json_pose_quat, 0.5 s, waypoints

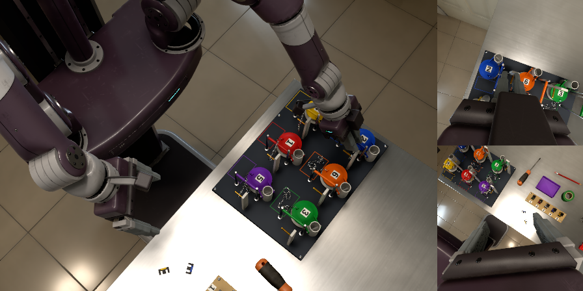R 325 -158 301, 33 28 -90, 69 -73 3, 94. L 523 272 114, 50 9 -86, 17 -98 0, 14. Base. Camera 616 -226 1121, -30 27 -92, 76 65 -6
{"right": {"position": [0.325, -0.158, 0.301], "rotation": [0.069, -0.905, -0.362, -0.211], "gripper": 0.094}, "left": {"position": [0.523, 0.272, 0.114], "rotation": [0.024, -0.962, -0.084, -0.260], "gripper": 0.014}, "base": [0.000, 0.000, 0.000]}

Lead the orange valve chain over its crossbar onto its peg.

{"right": {"position": [0.324, -0.158, 0.301]}, "left": {"position": [0.506, 0.254, 0.109], "rotation": [0.017, -0.979, -0.060, -0.194]}}
